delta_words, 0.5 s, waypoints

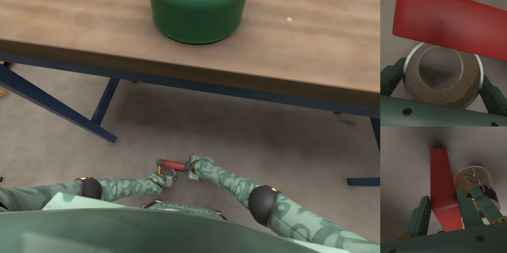R -18 840 82, -39 92 9, -17 2 -99, 39. L -136 889 42, 9 97 22, 98 -5 -17, 103. Base. Head 10 69. Camera 1008, 0 93 36, 100 0 0

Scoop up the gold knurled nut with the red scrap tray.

R right 0 tipaway 0 close 13 L right 4 away 11 tipaway 1 close 10 B500500500 E500499
